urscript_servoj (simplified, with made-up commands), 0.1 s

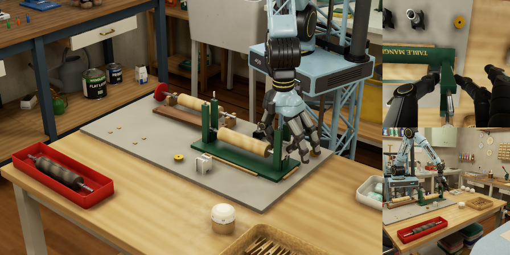R joints -27 27 21 117 -12 37 -50, 458 414 106, -1 4 -100, -28 96 4, 27, tips 0 -26 176, 30 96 175, 0 25 178, -30 94 176. Torso joints 491. Base. Camera 1444 1498 936, -47 -75 -47, -84 54 -2
servoj([-0.4781, 0.4708, 0.3725, 2.0448, -0.2164, 0.6418, -0.8720])
rq_move(209)
set_thumb([0.000, -0.026, 0.176])
set_index([0.030, 0.096, 0.175])
set_middle([0.000, 0.025, 0.178])
set_ring([-0.030, 0.094, 0.176])
set_torso([0.491])
set_base([0.000, 0.000, 0.0000])

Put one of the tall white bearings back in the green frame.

rq_move(203)
set_thumb([0.000, -0.029, 0.176])
set_index([0.030, 0.097, 0.174])
set_middle([0.000, 0.028, 0.178])
set_ring([-0.030, 0.096, 0.175])
